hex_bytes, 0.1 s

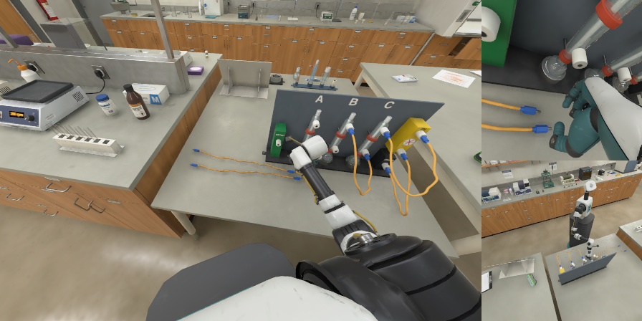R 305 622 485, -8 99 -10, 59 12 80, 14, tips 17 26 106, 17 68 108, 7 44 74, -10 40 66, -22 39 59. Base. Head -19 49. Camera 708, 0 77 64, 100 0 0

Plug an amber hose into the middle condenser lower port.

80A7EB8257BC767789DA7800800800800800800800800800800800800800800800800800800800800
